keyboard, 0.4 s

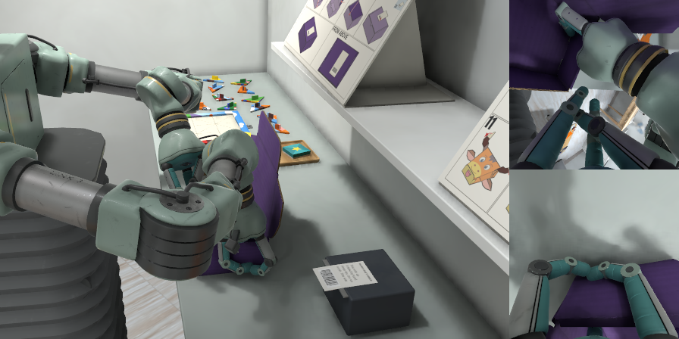R -7 624 829, 13 99 -3, -79 13 60, 10, tips 0 -15 130, -1 -3 129, -17 12 132. L -92 493 830, 33 73 -60, 85 -51 -15, 29, tips 0 -33 130, 13 -12 156, -15 -8 155. Base. Camera 1386, 0 44 90, 100 -1 0

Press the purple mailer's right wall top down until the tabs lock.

R> x10 thumb 0 2 -2 index -3 -2 -3 middle 3 -2 -3
